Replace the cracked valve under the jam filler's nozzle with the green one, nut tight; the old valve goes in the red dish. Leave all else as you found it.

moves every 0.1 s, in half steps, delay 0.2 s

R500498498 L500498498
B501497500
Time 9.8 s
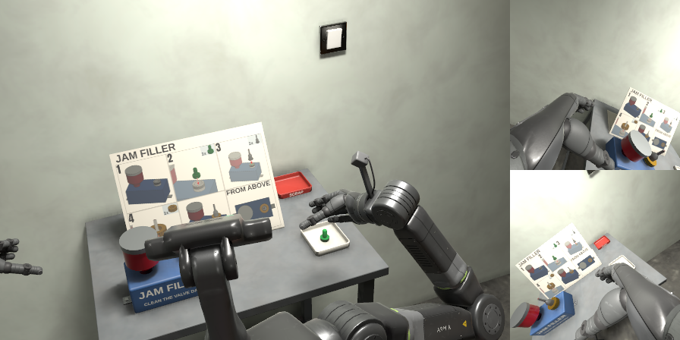C532 R517679489412547510525527593096t515488623i521606624m504606625r487607622l472604602e595716447 L372674459566544561569499427096t515512623i521394624m504394625r487393622l472396602e365721372

B502490499
B504480497
B506469495
B507460494
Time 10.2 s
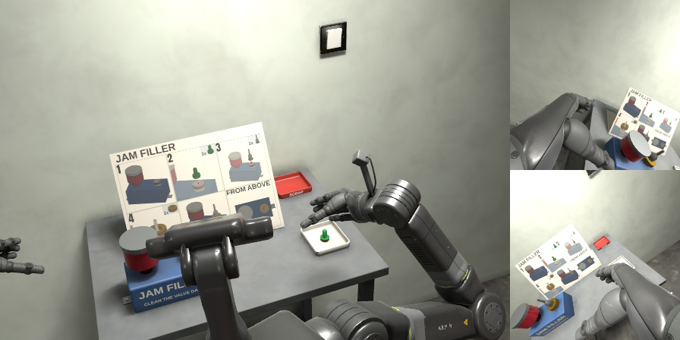C532 R519679490412547511526526593096t515488623i521606624m504606625r487607622l472604602e596716448 L374674461566544561568499427096t515512623i521394624m504394625r487393622l472396602e367721373

B509452494
B510446493
B511440492
B512438491
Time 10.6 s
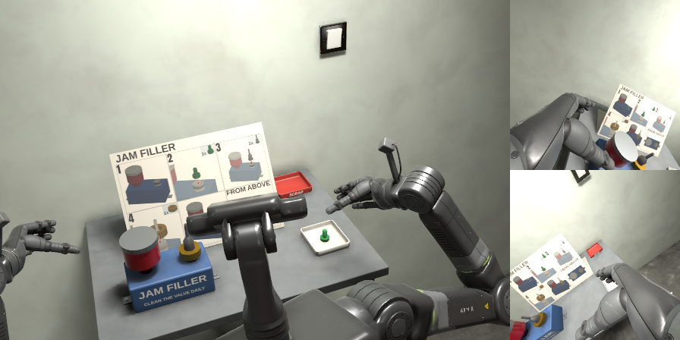C532 R537679505413547513528527592096t515488623i521606624m504606625r487607622l472604602e614716461 L392674478567544560567499426096t515512623i521394624m504394625r487393622l472396602e383721392

B513434491
B512434491
B512436491
B511439492
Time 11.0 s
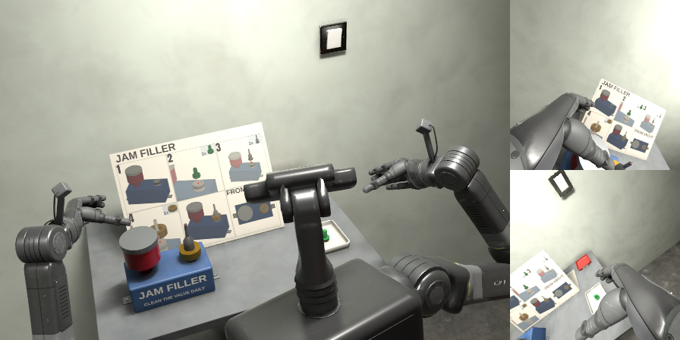C532 R558679521413547514530527592096t515488623i521606624m504606625r487607622l472604602e631716473 L412674498568544558565499424096t515512623i521394624m504394625r487393622l472396602e398721408

B510444493
B509450493
B508459494
B507466495
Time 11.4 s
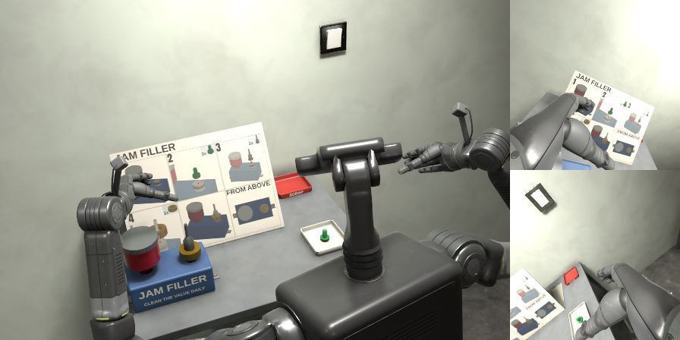C532 R581680538413547516532527591096t515488623i521606624m504606625r487607622l472604602e653716488 L434674518570544556563499423096t515512623i521394624m504394625r487393622l472396602e419721429

B505476497
B503486498
hold
hold
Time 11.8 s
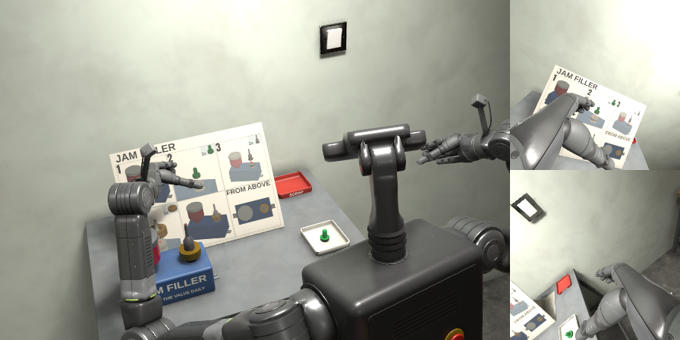C532 R593680546413547517533527591096t515488623i521606624m504606625r487607622l472604602e666716497 L446674528570544556562499422096t515512623i521394624m504394625r487393622l472396602e431721441

hold
hold
hold
hold
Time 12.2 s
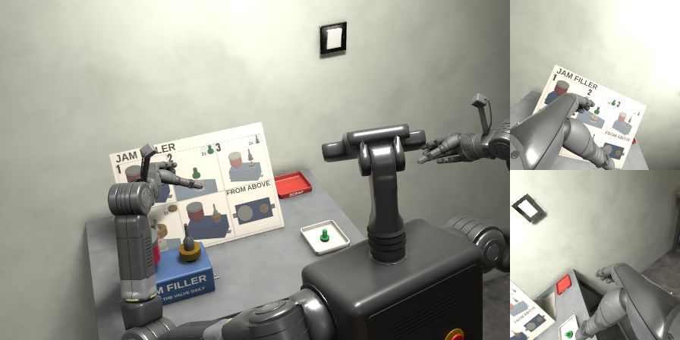C532 R592679546413547518533527591096t515488623i521606624m504606625r487607622l472604602e666716497 L445674528570544556562499422096t515512623i521394624m504394625r487393622l472396602e431721442

hold
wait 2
Li501500500r500505501
Lm501500500r500528499l501515506
Li502500500m502500500r501560478l505546502
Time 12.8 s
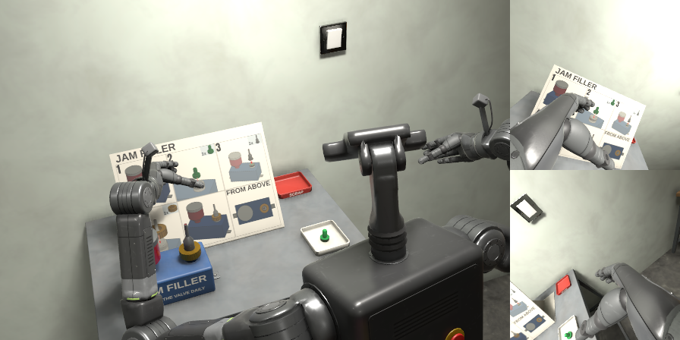C532 R593679546413547518533527591096t515488623i521606624m504606625r487607622l472604602e666716497 L446674528570544556562499422096t515512623i521394624m504394625r487393622l472396602e432721442

Lr502558452l507563477
Lr505532448l506545454
Ll503516461
Ll501501482
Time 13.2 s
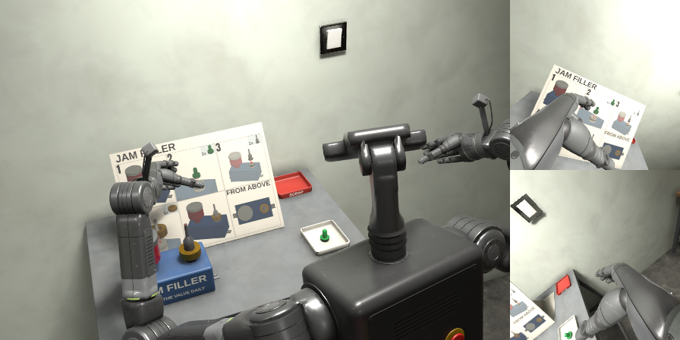C532 R593679546413547518533527591096t515488623i521606624m504606625r487607622l472604602e666716497 L446674528570544556562499422096t515512623i523395624m506394625r489453598l475445602e432721442

Ll500499494
L499500492499504508500t500496501i500507501m500504500l501500496
L500502476499516530500t500490501i500513501m500510500
L500502462499528550500t500489501i501513501m500512500
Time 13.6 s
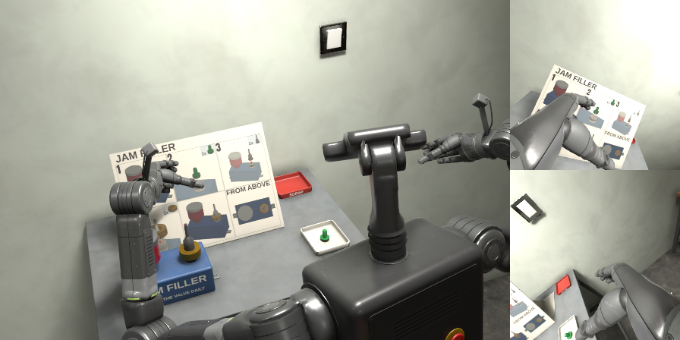C532 R593679546413547518533527591096t515488623i521606624m504606625r487607622l472604602e666716497 L446674528570545555562499422096t515512623i523395624m506394625r490460566l478461562e431721442

L501504454500532558500t500492500i501504500m500511500
L501504454498532558500t500495500i500503500m500505500
L503506454498532558500t500497500i500501500m500501500
L503506456498532558500t500489501i499507500m500504500r500499498l500500498
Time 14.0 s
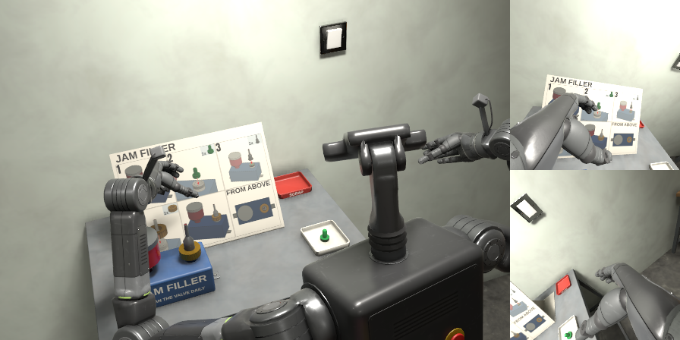C532 R593679546413547518533527591096t515488623i521606624m504606625r487607622l472604602e666716497 L445676521562565545547515413079t515501624i524408626m506406625r491460566l479461560e428717438

L505512456498532558500t500498500i500499500m500501500r499500500l500500499
L506516460498532558500i500499500
L506526464498532558500r500500501l500500501
L507534475498532558500
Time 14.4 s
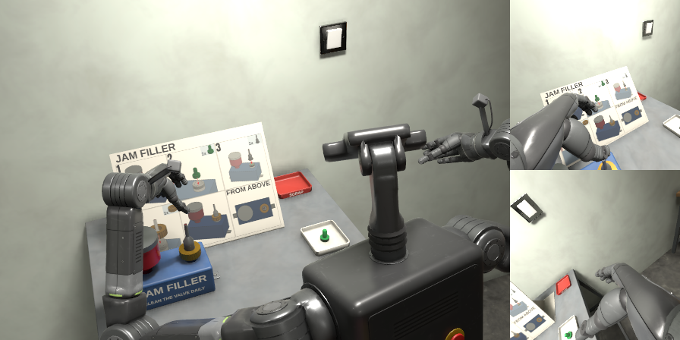C532 R593679546413547518533527591096t515488623i521606624m504606625r487607622l472604602e666716497 L445679512538587532516528405067t515493625i523412626m506410625r490460565l479461559e424711434

L506540484498532558500
L507544493498530554500
L506546497497526546500
L504540498499518532500
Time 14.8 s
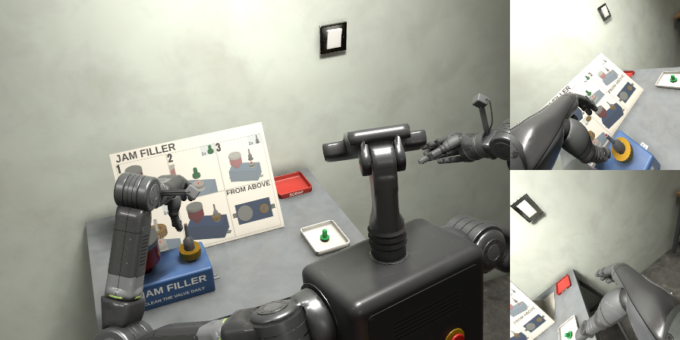C532 R593679546413547518533527591096t515488623i521606624m504606625r487607622l472604602e666716497 L445687506501597525478525406072t515496624i524410626m506409625r490460566l479461560e422709429

L502530498
L498518498500502504500
L498506500
hold
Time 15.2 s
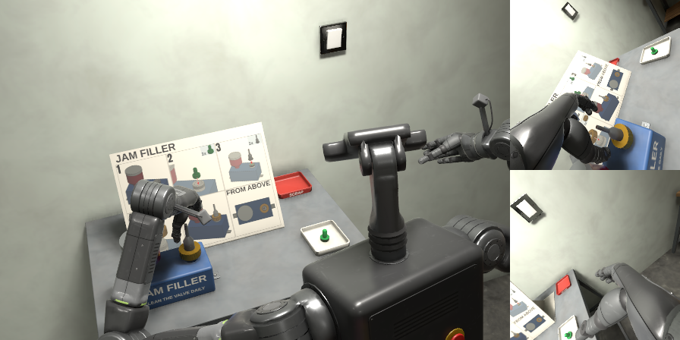C532 R593679546413547518533527591096t515488623i521606624m504606625r487607622l472604602e666716497 L445695506486596525464519408072t515496624i524410626m506409625r490460566l479461560e423711427

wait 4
L498498498
hold
hold
L500498498
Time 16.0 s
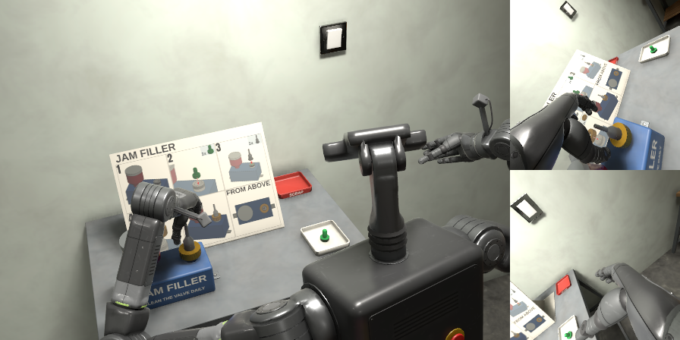C532 R593679546413547518533527591096t515488623i521606624m504606625r487607622l472604602e666716497 L445695506485596525464519408072t515496624i524410626m506409625r490460566l479461560e423712426

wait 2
L498514500494510497500t500495500i500503500m501504500
L498530500486520495500i500504500m501505500
L498540502481526492500t500495500m500505500
L498538502481526494500t500499500i500499500m499500500
L498540502481526494500t500493500i500502500m500503500r500500499l500500499
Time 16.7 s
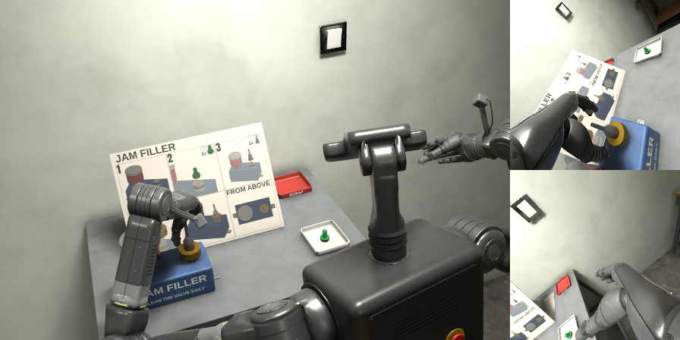C532 R593679546413547518533527591096t515488623i521606624m504606625r487607622l472604602e666716497 L445699506489597521458515410066t515493624i524412626m507412625r490460566l479461560e423713426

L498538502481524494500t500499500i500501500m500501500r499500500l500499500
L498538502481524494500t500496500m500502500
L500536502483530494500t500503500i500502500e502496518
L500524502488554497500e492470515
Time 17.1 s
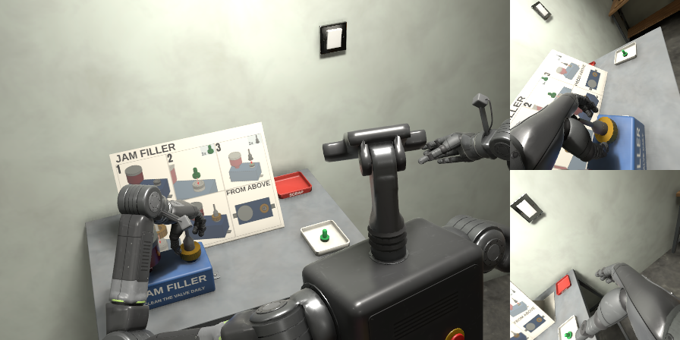C532 R593679546413547518533527591096t515488623i521606624m504606625r487607622l472604602e666716497 L445708506497600507441504419059t515488624i524414626m506415625r490460566l478461560e424714431

L500510500494580499500r501500500l501501500e488444521
L498500500500594500500t500501500e487428529
L500500498502594500500e492428535
L498498498502572500500e497440530
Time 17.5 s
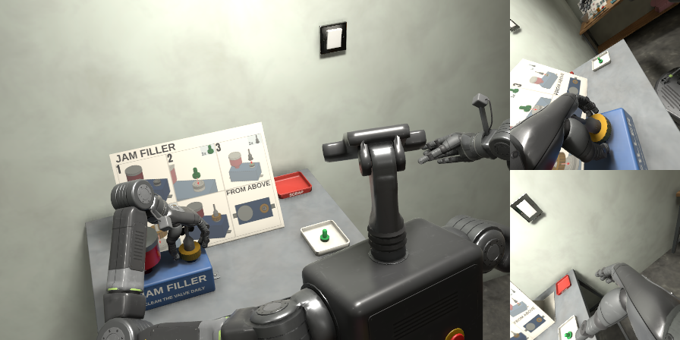C532 R593679546413547518533527591096t515488623i521606624m504606625r487607622l472604602e666716497 L445713506500600500416500445060t515491624i524416626m506416625r490460566l479461560e423708434

L500496498500546500500e502462522
L500498498500522500500
hold
hold
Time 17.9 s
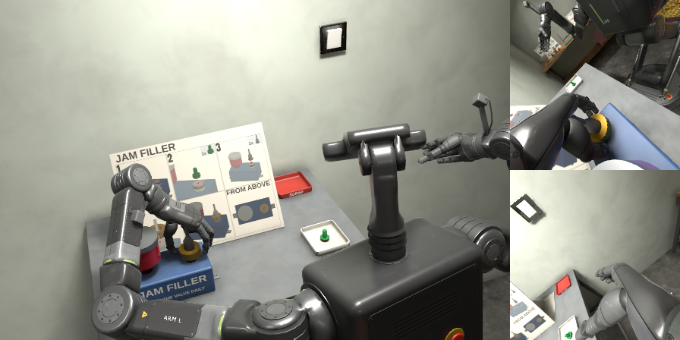C532 R593679546413547518533527591096t515488623i521606624m504606625r487607622l472604602e666716497 L445713506500600500400500495060t515491624i524416626m506416625r490460566l479461560e422696440

L500498498500496500500t500497500i500502500m500503500e497494494
L500500496500492500500t500495500i500508500m500505500e495490487
L500498496500488500500t500495500i500505500m500505500e494490483
L500498496500482500500t500495500i500505500m500505500
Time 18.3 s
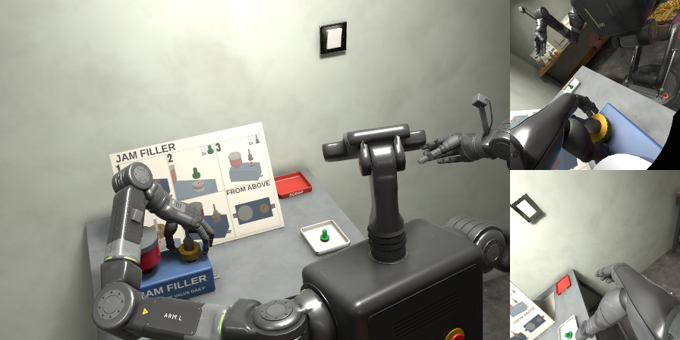C532 R593679546413547518533527591096t515488623i521606624m504606625r487607622l472604602e666716497 L445713506500600500400500497059t515490624i523416626m506417625r490460566l479461560e422695440

L500500498500466500500t500496500i500504500m500505500e489496467
L498498498500446500500t500501500i500501500m500501500
L498498498502422500500t501488499i500506499m500505499r500500498l500499499
L498498498502404500500t502475495i499512498m500511497r500500497l500500497
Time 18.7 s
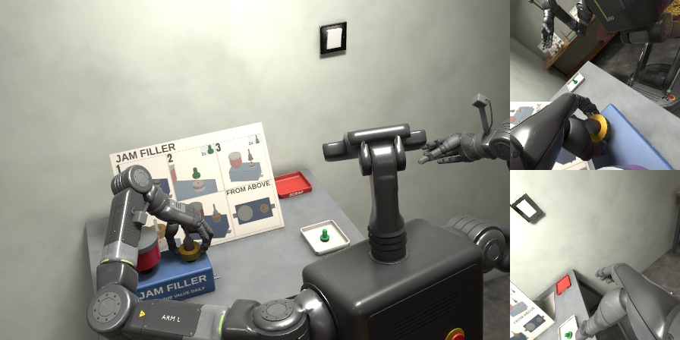C532 R593679546413547518533527591096t515488623i521606624m504606625r487607622l472604602e666716497 L445713506500600500403500478048t515486624i524423626m506423626r490460566l479461560e420694433

L498498498502394498500t503468492i498516497m500515496
L498498498502392498500t503473494i498514497m500514496r500500497l501500497
L500496498502396500500t502476494i498515497m500515496r500500497
L500496498500394500500t502479496i499513498m500512497l501499498
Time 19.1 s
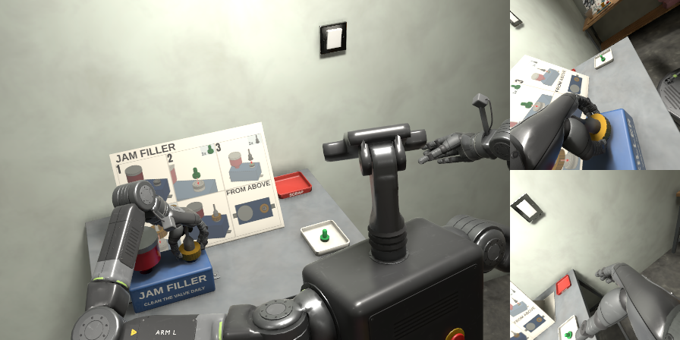C532 R593679546413547518533527591096t515488623i521606624m504606625r487607622l472604602e666716497 L445713506500600500438500421044t515482624i524423626m506423625r491460563l479461557e418693417

L498498498500394500500t502483497i499511498m499511497r499500497l500500498
L498498498500394500500t503486498i499509499m499509498l500500498
L500498498500394500500t502488498i498508499m500508498r500500497l500500498
L498498498500392500500t502489499l500499498e503486567
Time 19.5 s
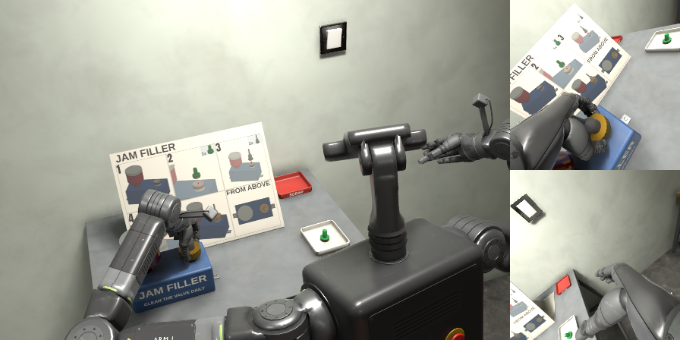C532 R593679546413547518533527591096t515488623i521606624m504606625r487607622l472604602e666716497 L445713506500600499500499400045t515483624i525424626m506423625r490460561l479460555e417691414

L500498498500394500500t501490499r500499498e510476583
L500498498500394502500l500499499e515452588
L500498498498394502500t501488498l500499499e521428587
L502498498498394502500t502487498r500499499e528400577
